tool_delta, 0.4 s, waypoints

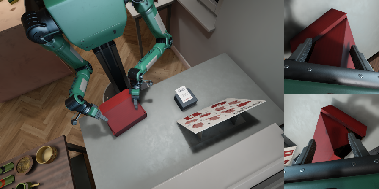R -336 861 273, 39 91 -16, -84 42 33, 72. L -126 919 398, -5 88 -47, -9 -48 -87, 85. Base. Camera 1049, -9 89 44, 99 10 0

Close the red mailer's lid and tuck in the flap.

R451479448500500500500 L493500523497497505499 B500500500
